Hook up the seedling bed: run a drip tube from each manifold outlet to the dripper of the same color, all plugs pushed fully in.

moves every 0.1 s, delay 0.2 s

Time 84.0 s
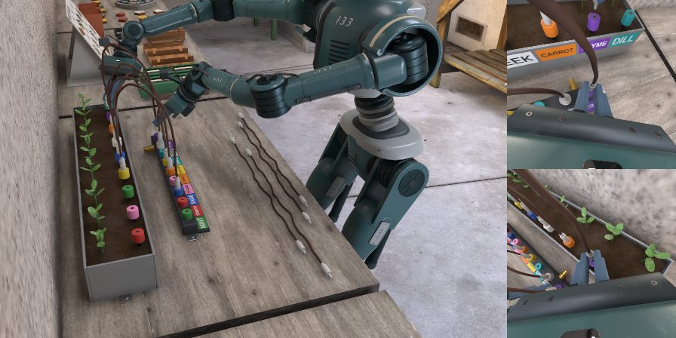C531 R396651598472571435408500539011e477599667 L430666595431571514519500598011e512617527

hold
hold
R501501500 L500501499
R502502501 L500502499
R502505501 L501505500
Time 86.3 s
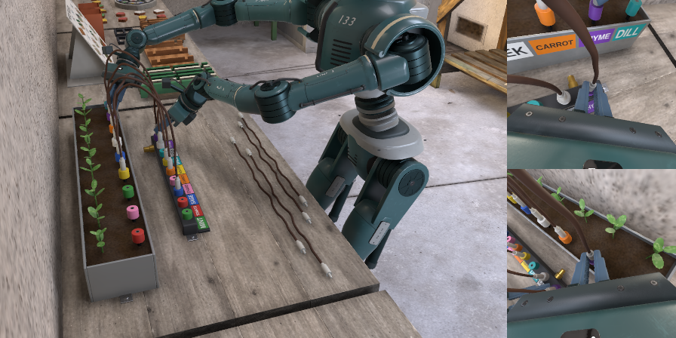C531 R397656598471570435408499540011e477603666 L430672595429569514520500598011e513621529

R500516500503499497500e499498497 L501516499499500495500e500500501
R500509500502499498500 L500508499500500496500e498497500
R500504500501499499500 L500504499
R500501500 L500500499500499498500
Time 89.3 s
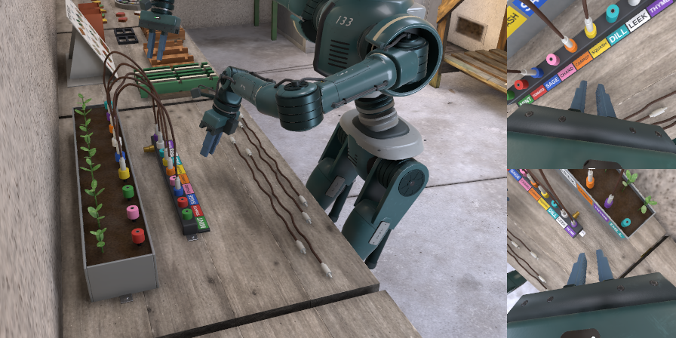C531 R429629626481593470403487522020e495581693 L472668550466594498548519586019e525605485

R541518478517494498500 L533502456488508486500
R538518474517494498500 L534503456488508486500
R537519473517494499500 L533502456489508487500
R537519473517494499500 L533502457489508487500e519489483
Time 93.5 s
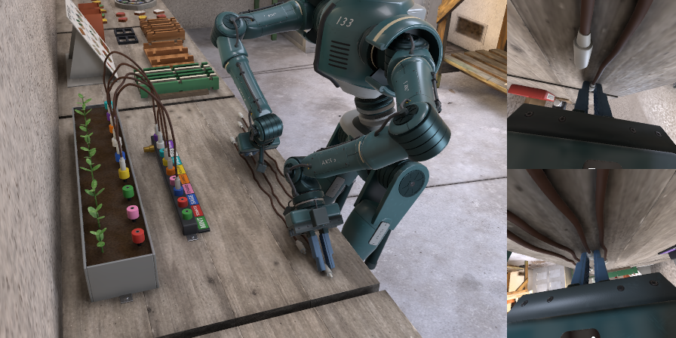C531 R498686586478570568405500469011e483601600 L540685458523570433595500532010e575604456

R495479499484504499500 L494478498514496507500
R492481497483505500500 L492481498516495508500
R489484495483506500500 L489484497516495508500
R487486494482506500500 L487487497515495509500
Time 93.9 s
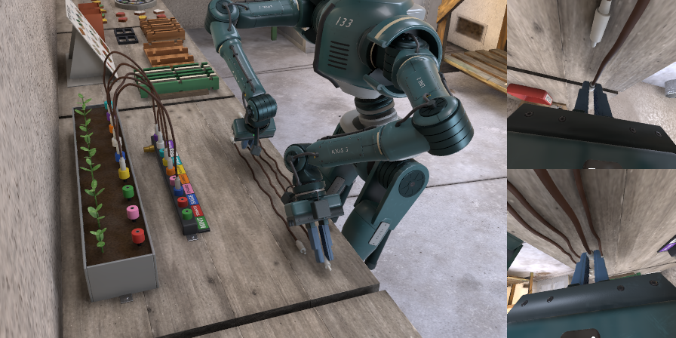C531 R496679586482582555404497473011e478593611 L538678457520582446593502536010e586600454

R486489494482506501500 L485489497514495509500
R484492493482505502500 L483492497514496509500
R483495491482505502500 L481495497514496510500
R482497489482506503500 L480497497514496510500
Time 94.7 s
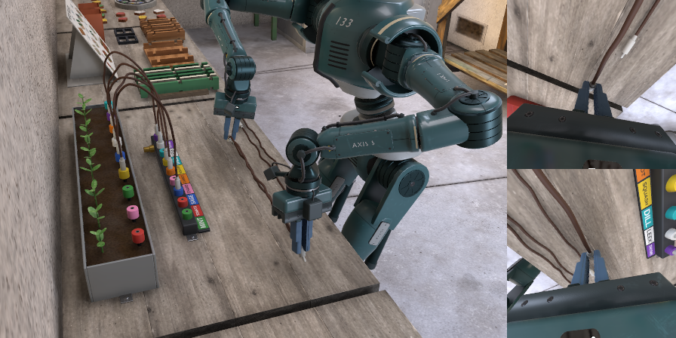C531 R483671578484598508401484495011e473586639 L524670455498599488586508550010e598597455

R481499474483507503500 L469486510514497510500e491498499
R482498472483507503500 L468483512514498510500e490497499
R483497470482507503500 L468480514514498510500
R485496468482508502500 L469476517514497510500
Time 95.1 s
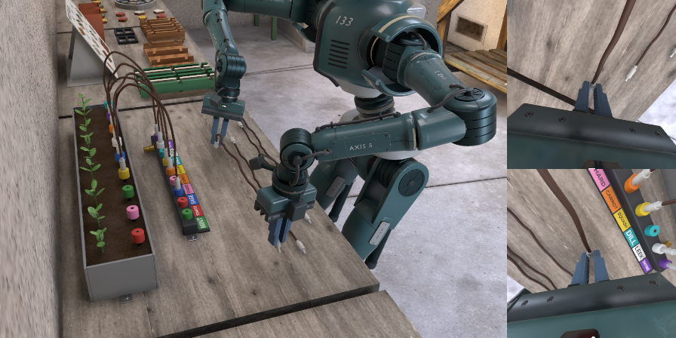C531 R474670568479596484402480509011e473589644 L511665458483598509582509556010e594596455

R488495465483508502500 L470472521513497509500
R493495462484509502500e499514487 L470469526513497508500e494499499
R496494460484510501500e500515483 L468468529513497508500e485496501
R497493459485510500500e500516479 L463473529512498507500e477494500
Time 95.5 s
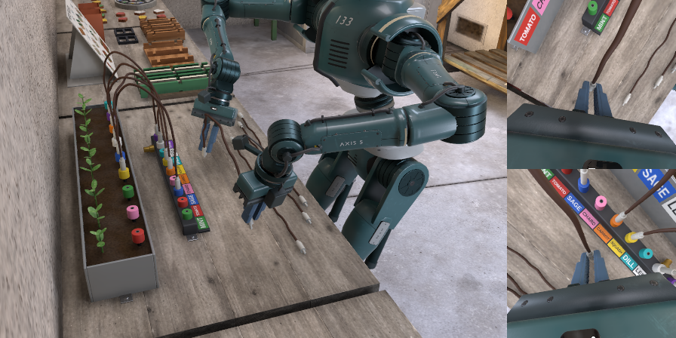C531 R468669556474590465405481524011e472595644 L499656464470592525579509560010e590595454

R496493458487509500500e502516476 L457477528511497506500e469493503
R496493458489509500500e503515472 L453485526510497505500
R497493459490510499500e505514469 L450492522509497504500
R498493460492510499500e506510469 L448498520507496503500
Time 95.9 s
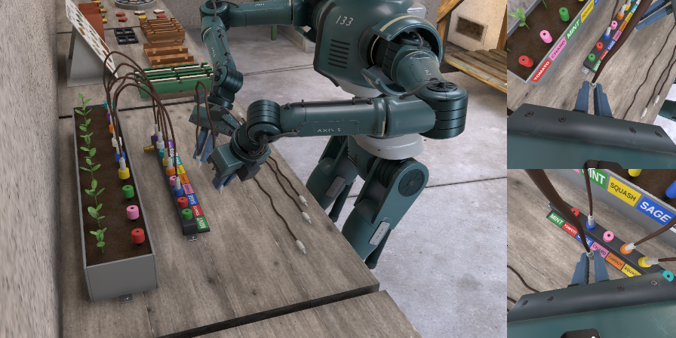C531 R466666539467580450410488541011e473601635 L484643476459582540576506565010e580593455

R498494460493509499500e508509466 L447500518506496503500
R497494460494509500500 L448501517505496503500
R497493460495509500500 L448501517503496502500
R497496461497508499500 L449504517502497501500
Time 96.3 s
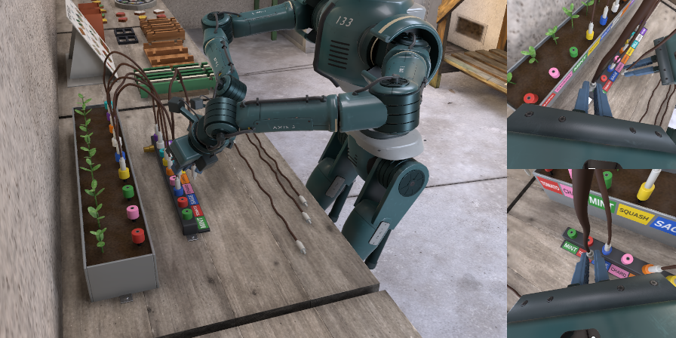C531 R465663519460573445417496556011e475606620 L459640487452573548572501569010e560593459

R497500464499506499500 L452508515501498500500
R498507472 L464515511
R499512482e512505482 L477519507
R500512492e506503493 L489518503499499501500
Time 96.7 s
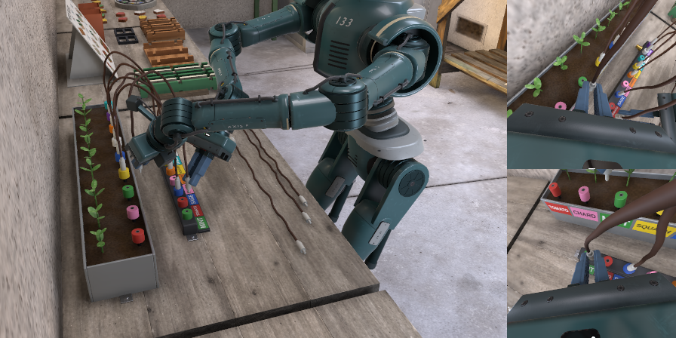C531 R463662502454571447425500566011e482609604 L437641494449571549569499572010e540597470

R500509498 L497513501
R500505500 L501507499
hold
hold
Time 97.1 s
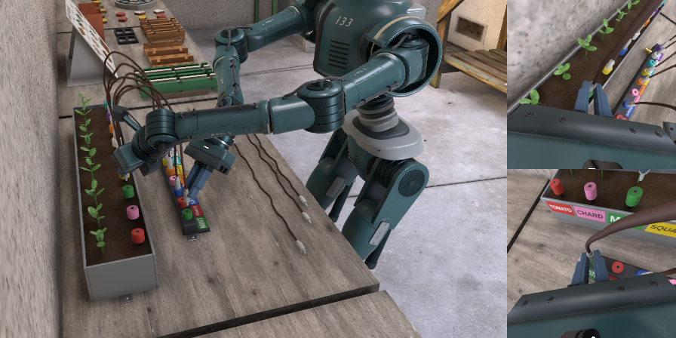C531 R463666497454571447425500566011e486611599 L431648496448571548568500573010e534601475

L500500500
R500501500
R499502500 L500501500
R498503500 L500503500
R499505500 L500506500
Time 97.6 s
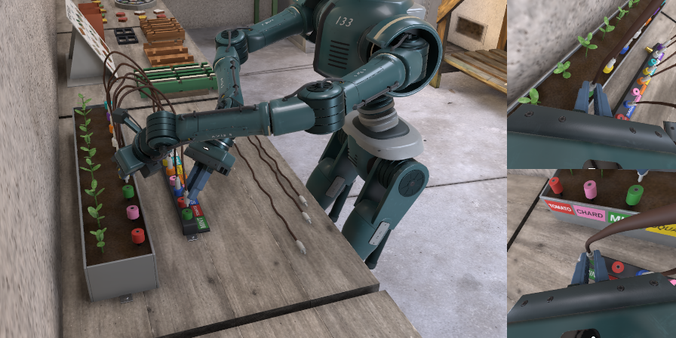C531 R463667497454571447425500566011e486611599 L431649496448571548568500573010e534601475

R500508500 L500508500
R500511500 L500511500
R500512500 L500512500
R500508500 L500508500
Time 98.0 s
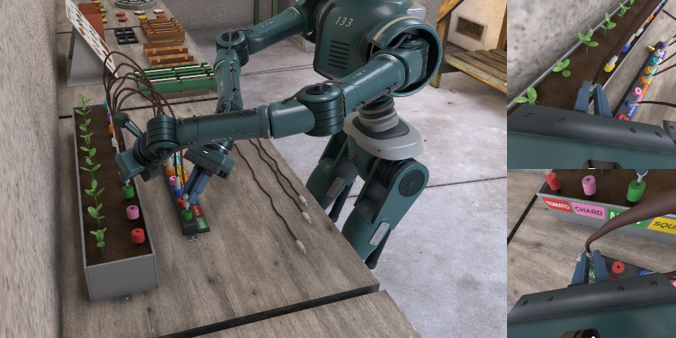C531 R463669497454571447425500566011e487613598 L431651496448571548568500573010e534603475

R500505500500500500500
hold
hold
R500510500501500498500 L500510500499500498500e496499503
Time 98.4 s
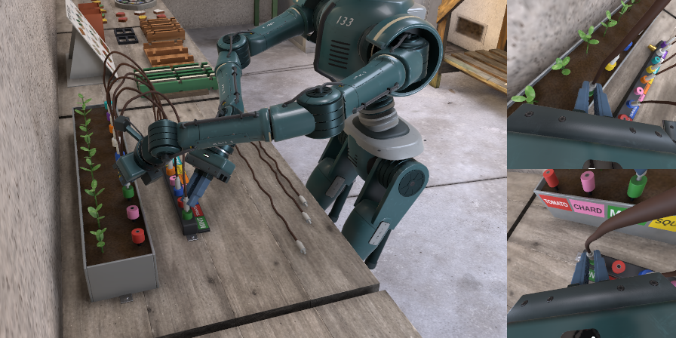C531 R463671497453570447425499566011e487615598 L431653496448570548568501573010e534604476

R500515500502500498500 L500515500498500497500
R501519500503500498500 L500519500
R501523501503500497500 L500523500498501497500
R500524501 L500526500
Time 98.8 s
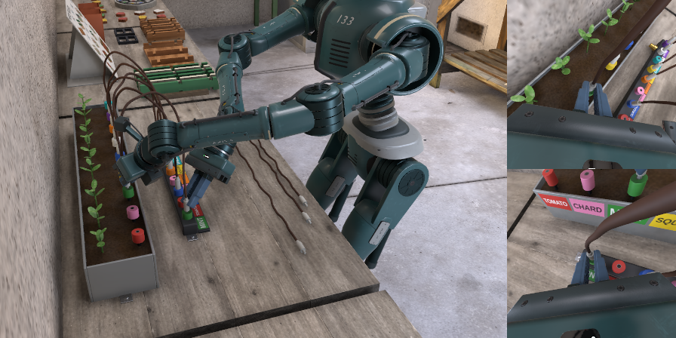C531 R463672497452570447425499566011e488615598 L431654496448571547568501573010e533603476

R501525501 L500528500
R501526501504499495500 L500527499
R501524501504500495500 L500523499
R501517500503500496500 L500516500499501496500
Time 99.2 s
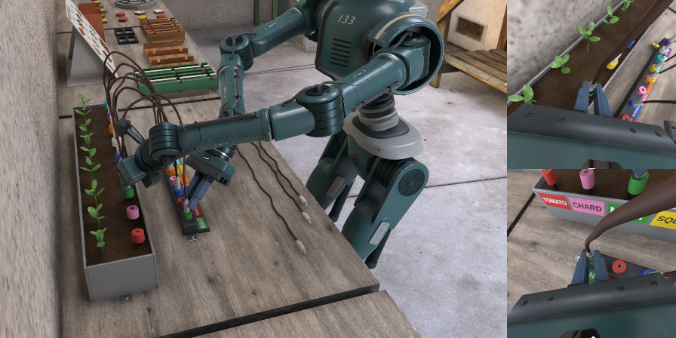C531 R463673497452569446425499566011e488616598 L431655496447570547568502573010e532605477

R500509500502500497500 L500508500500501497500
R500505500502500498500 L500504500500500498500
R500501500 L500500500500500499500
R500501500501500499500
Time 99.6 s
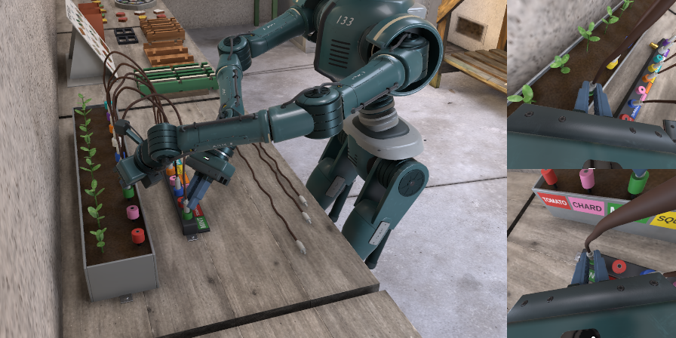C531 R463673497452569446425500566011e488616598 L431655496448570548568501573010e533605477

L500499500
hold
hold
R501501500500500500510 L500499500500500500510
R501501500500500500509 L500499500500500500509
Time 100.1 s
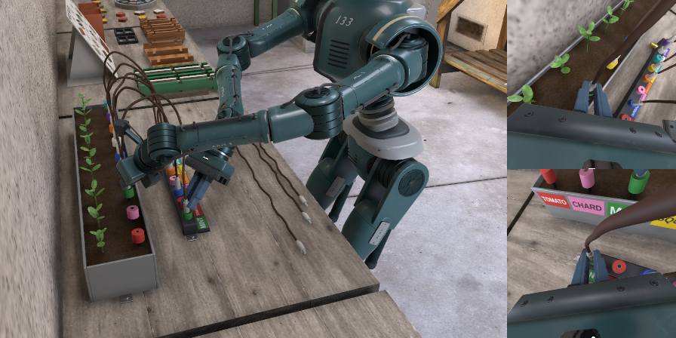C531 R463673497453570447425500566011e488616598 L431655496448571548568500573010e533605476

hold
L500501500
R499500500
hold
hold
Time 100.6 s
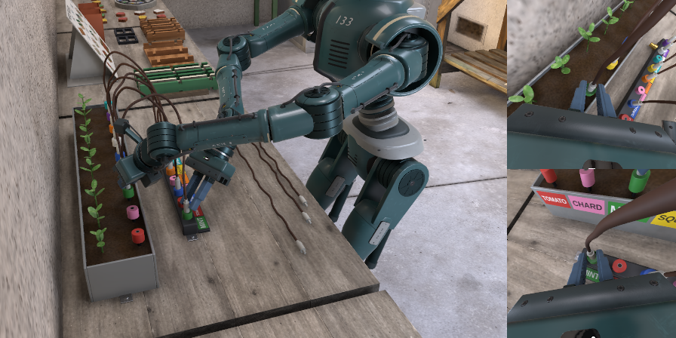C531 R463673497453570447425500566020e488616598 L431654496448571548568500573019e533604476

hold
R508494509e492492510 L508493493
R516487519501499500500 L517484484e517488483
R520484526506497499500 L524479478499500499500e524484479
R521484529511495497500 L528479478497501498500e524482479
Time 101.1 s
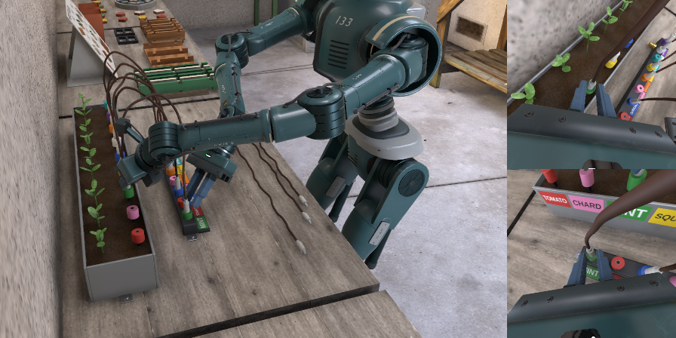C531 R464672498453570447425500566020e486615600 L432654495449571548569500573019e534604475

R520487532515493496500 L531484481492502495500
R517488533516492496500 L532485487488504492500
R514492535517491496500 L535490495486504491500
R512495537518491496500e494479511 L537494501486504490500
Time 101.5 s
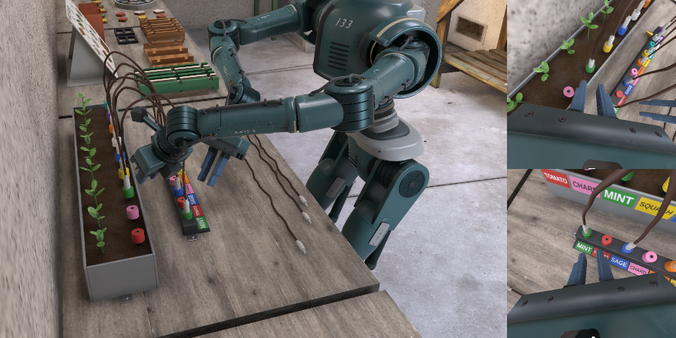C531 R473665512460580456419492559020e480607607 L445644485453577543570503571019e545596466

R510497537518491496500 L538497506486504490500
R508499538517491496500 L537498509485505490500
R506501538517492496500 L537501509485505490500
R505500538517492497500 L536501509485504491500
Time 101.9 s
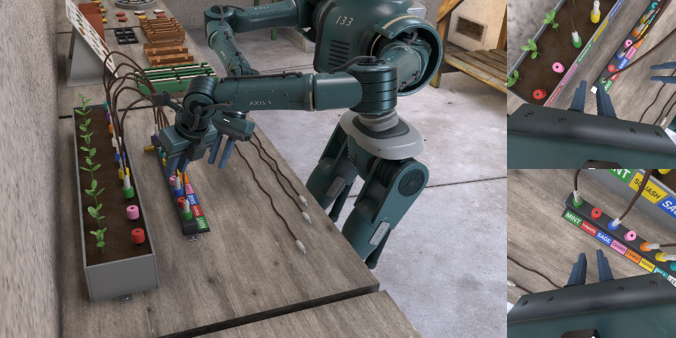C531 R478662526468590470413484546020e477599613 L460642486466589530574507567019e553586463

R505501537517491497500 L537502507486504491500
R505501538518491496500 L537504505486504490500e505487501
R505501538518492496500 L537507502486504490500e505487501
R504501537517492496500 L536508500486504490500
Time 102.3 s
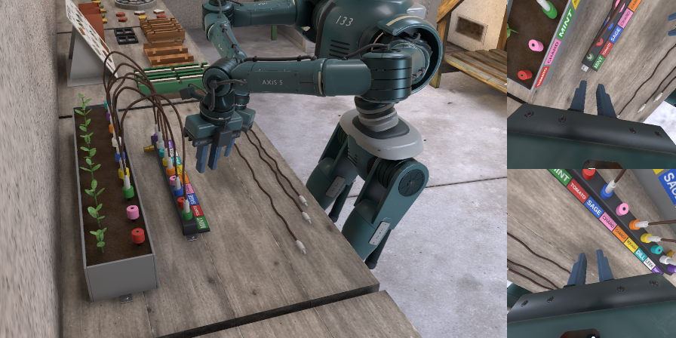C531 R480663542475596490407479530020e475595618 L476643490480597510579510560019e558580461

R505501536517492496500 L536510497486504490500
R505501537517492497500e499492506 L535512495485504490500
R505501537517492497500 L534514493485504490500
R504501537517492496500 L534514493486504490500
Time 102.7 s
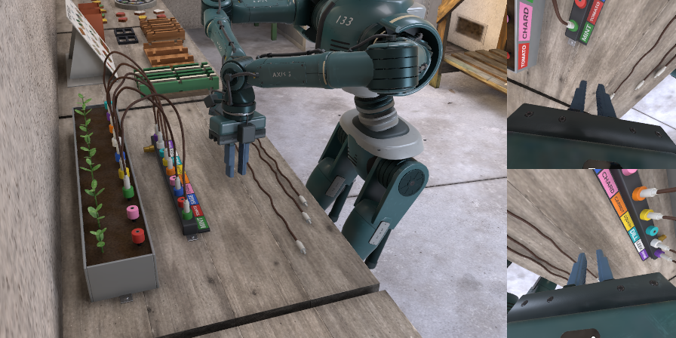C531 R482663561481597515403479510020e475593622 L494647489496599487585510552019e560576462

R504501537517492496500 L534514492486504491500e499505499
R504500536517492497500 L534514492486504491500e497509499
R505501536517492497500 L533516492486504490500
R505503536517492496500e501492499 L532518492485504490500
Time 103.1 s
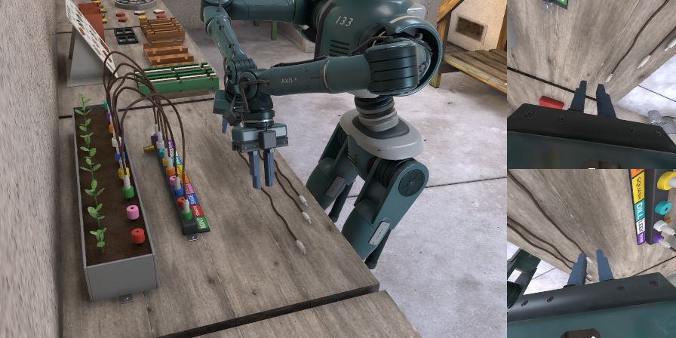C531 R484664577482591537402484493020e474591624 L509653486508593465589508545019e560577462

R505506536517492496500e502491495 L529521493485505490500
R504509533516492497500e501497496 L525525494486504491500
R503519528516492497500 L520531496486504491500
R502527521514493497500 L514535498488504492500
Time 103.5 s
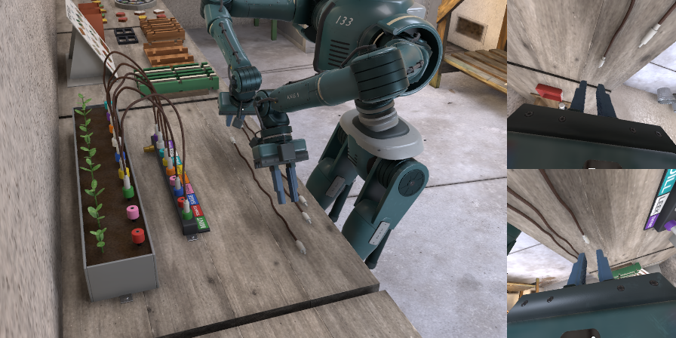C531 R486665593481580556403492478020e474588624 L522662483519581445593504537019e556580462

R501529511509495498500 L506533499493502495500
R501525504 L502527499
R501515500500500500500 L501516500
hold
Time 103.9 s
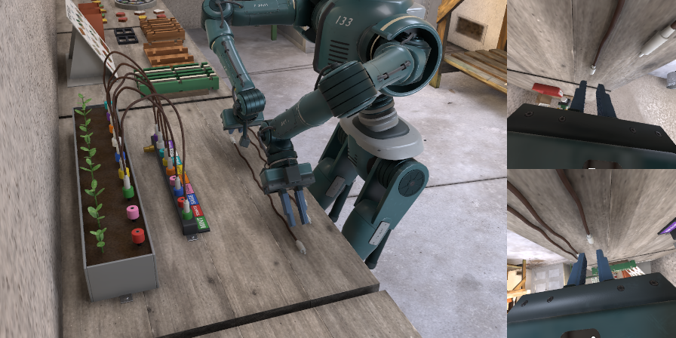C531 R487675600478571567405500469020e475595620 L527674482523571433594500533019e544589467

L500500501500500500500
R500500500
R499501501 L500501499
R497504504 L501504495e505504496
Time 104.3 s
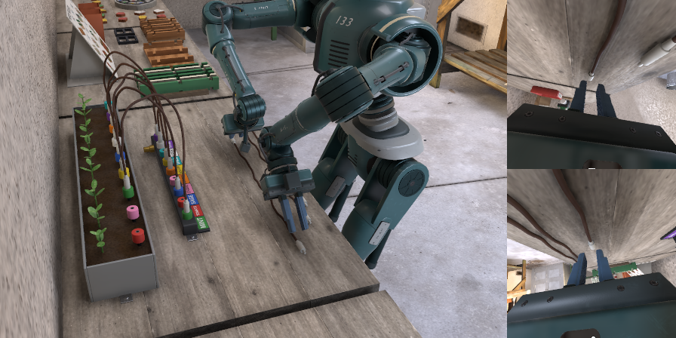C531 R487679600478571567405500469020e475598620 L527678482524571433594500533019e542592468

R496508508 L502508491e510512493
R495511509 L502511489e512515491
R496512509 L502512490500501500500e509512494
R497512506e499504504 L501512493e505509497
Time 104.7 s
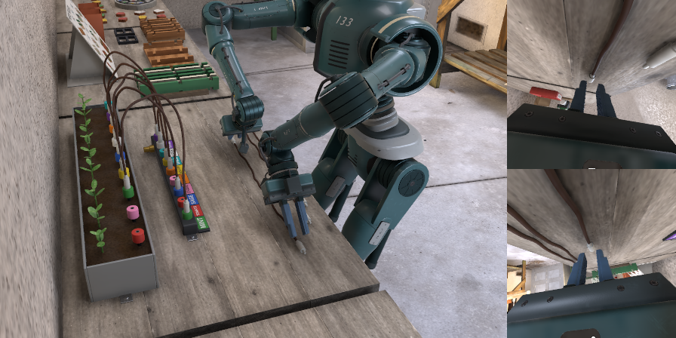C531 R486681603478571567405500469020e475598621 L528681479524571433594500533019e544594467

R499511504e501505499 L501511496e503510498
R499508501 L500508499e503511499
R500506500 L500505500e503509499
L500505500
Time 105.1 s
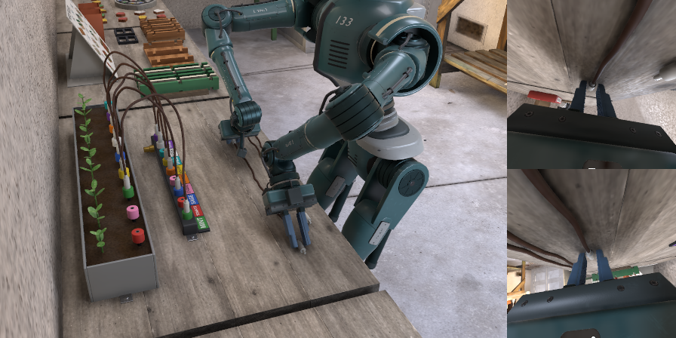C531 R485686605478571567405500469020e475601622 L528685477523570433595500533019e547599465

hold
hold
R500505500499500500481 L500505500501500500481
hold
hold
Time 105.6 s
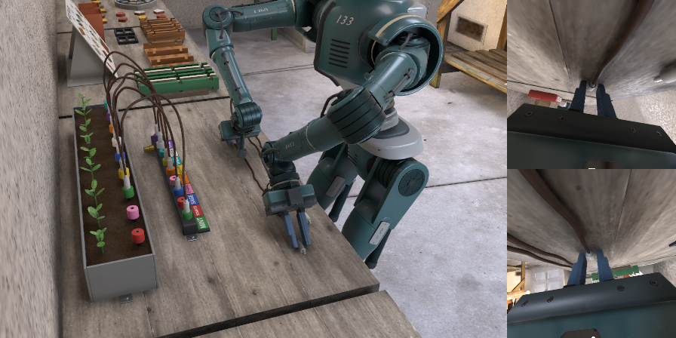C531 R485686605478570568405500469020e475601622 L528685477523570432595500533019e548601465

hold
hold
hold
R497497499495501499500 L499496499505499502500
R496488499491502499500 L498487499508498504500
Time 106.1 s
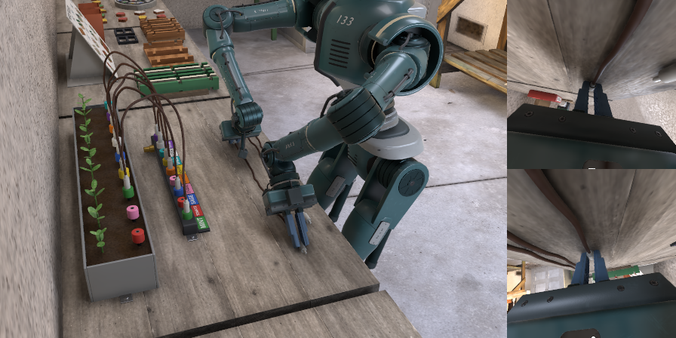C531 R486686605478570568405500469011e475601621 L528685477524570432594500533011e548601465

R495480499487504499500 L496480498511496506500
R495478499484505499500 L495478499514495508500
R493480497482505500500 L493481498515495509500
R491483496482505501500 L490484498515495509500
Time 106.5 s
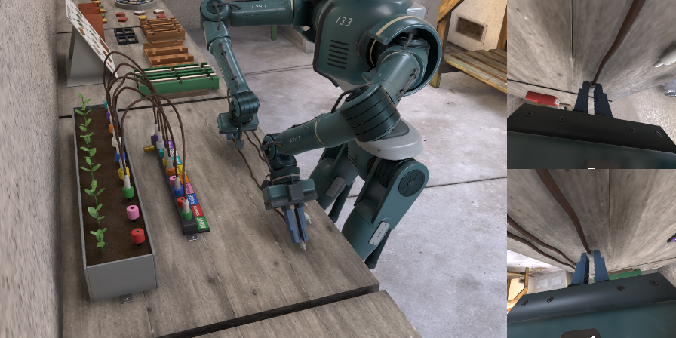C531 R484681605481578560404498472011e473596629 L527681476521578441593502536011e556597461

R490487495482506501500 L489487498515495509500
R488490494482506502500 L487489498514495510500
R487492493483506503500 L486492498514495511500
R486494493483506503500 L485495498514495511500
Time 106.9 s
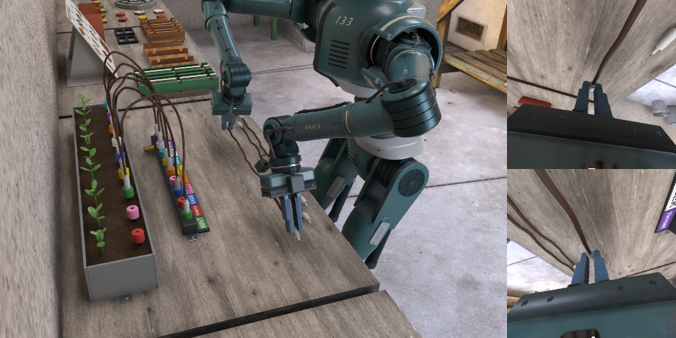C531 R481674603484591538402491482011e473589646 L524673476513591462590505543011e571593456

R485497491482506504500e507499528 L483497498513495511500
R485499489482507504500e507501525 L481497498513496512500e516501498
R485500486482507504500 L480495499513496512500
R485500483482507504500 L478492500513495511500
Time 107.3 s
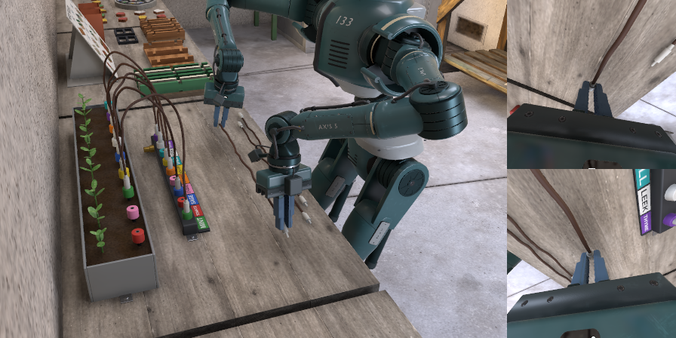C531 R475671599482597514402483494011e475588659 L517670475499598482585510552011e582593455

R485500481483507504500 L477490501513496511500
R484497478483507504500 L475486501513496511500
R486497476483508504500 L476483501513496511500
R486496475482509504500 L476480501513496511500
